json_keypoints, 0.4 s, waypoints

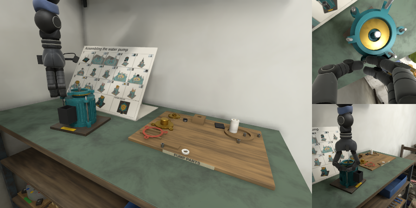R 642 3 129, 0 -1 -100, -74 -67 1, 1, tips 0 -13 159, 15 13 161, -15 9 160. Base. Camera 141 -498 303, 93 20 -30, 22 -97 4
{"arm": {"points": [641.9, 3.2, 248.9, 649.5, 9.7, 128.9, 633.6, -4.6, 129.0], "thumb": [0.0, -12.8, 159.2], "index": [15.2, 13.3, 161.0], "middle": [-15.2, 8.8, 160.1]}, "base": [0.0, 0.0, 0.000]}

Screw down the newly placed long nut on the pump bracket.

{"arm": {"points": [646.6, 4.9, 247.0, 655.7, 6.4, 127.0, 636.0, 3.0, 127.1], "thumb": [0.0, -5.1, 153.7], "index": [15.2, 5.4, 156.3], "middle": [-15.2, 4.0, 156.9]}, "base": [-0.1, 0.0, 0.000]}
